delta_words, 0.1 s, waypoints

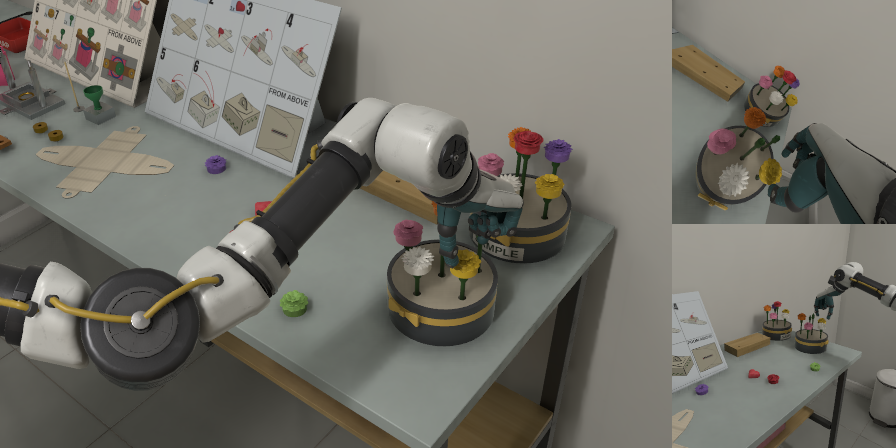R 132 576 693, 0 100 0, 73 0 68, 28, tips 15 17 124, 15 76 125, 6 44 72, -10 40 63, -21 39 57. Base. Camera 725, -3 61 79, 100 5 0

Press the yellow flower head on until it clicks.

R right 0 close 12t500507500i500492500m500500502r500500503l500500502 B500500500
